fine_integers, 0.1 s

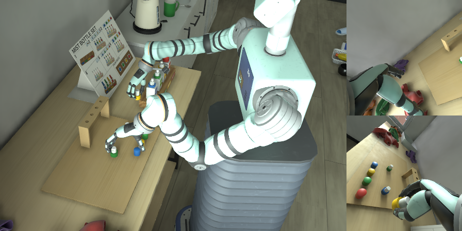R 444 -248 946, 1 0 -100, 75 66 0, 23, tips 13 20 104, 21 56 105, 5 56 105. L 454 214 1104, 0 0 -100, -100 0 0, 81, tips 13 10 103, 18 -89 104, 3 -89 105. Base. Camera 391 990 1926, -7 -75 -66, -100 2 7
44417,-24773,94616,12830,28568,-15,2322,1299,2011,10415,2056,5564,10526,528,5622,10540,45439,21353,110356,22205,-22211,-50,8060,1277,1030,10332,1780,-8900,10427,346,-8948,10526,0,0,0

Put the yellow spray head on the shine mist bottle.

42250,-30403,96741,9814,29877,-40,824,1465,3532,10041,1920,4772,10309,507,4820,10271,45423,21383,110365,22205,-22204,-33,8060,1277,1030,10332,1780,-8900,10427,346,-8948,10526,2,5,0
